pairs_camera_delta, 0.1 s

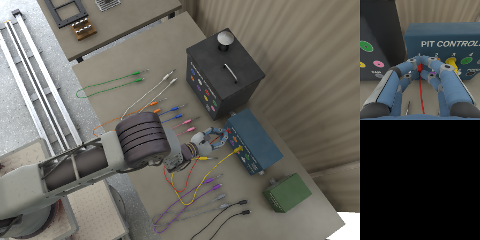R 174 60 1079, 80 -35 49, 52 81 -28, 0, tips 18 -3 148, 18 8 148, -18 8 147, -18 -10 147. Base. Camera 1175, 0 -32 -95

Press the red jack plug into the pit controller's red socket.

position x=+9 y=-6 z=+0 rotation rx=+0.1 ry=+0.3 rz=-0.1 thumb thumb_x=+0 thumb_y=+12 thumb_z=-6 index index_x=+0 index_y=-18 index_z=-9 middle middle_x=+0 middle_y=-16 middle_z=-7 ring ring_x=+0 ring_y=+17 ring_z=-8 | base forward=+0 left=+0 turn_left=+0.0
